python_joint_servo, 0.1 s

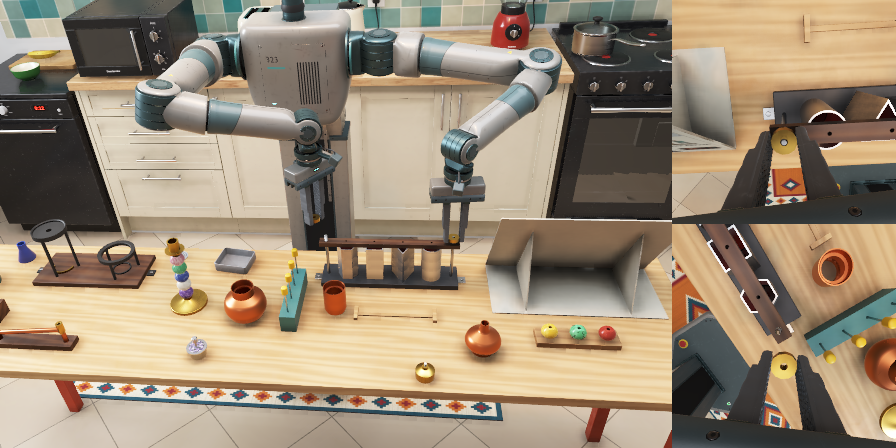R joints 96 5 -104 111 -89 76 55, 444 83 200, 0 0 -100, 77 -63 0, 28. L joints 86 77 -102 121 -100 77 50, 452 444 150, 0 0 -100, 9 -100 0, 28. Torso joints 746. Base. Camera 1675 326 1049, -81 -12 -57, -11 99 -6
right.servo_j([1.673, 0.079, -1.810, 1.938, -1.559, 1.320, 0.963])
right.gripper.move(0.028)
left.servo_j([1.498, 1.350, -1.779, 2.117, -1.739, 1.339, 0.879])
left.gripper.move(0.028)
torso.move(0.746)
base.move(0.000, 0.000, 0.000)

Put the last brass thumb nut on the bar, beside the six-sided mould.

right.servo_j([1.649, 0.022, -1.814, 1.859, -1.567, 1.316, 0.945])
right.gripper.move(0.000)
left.servo_j([1.495, 1.347, -1.781, 2.116, -1.742, 1.336, 0.882])
left.gripper.move(0.018)
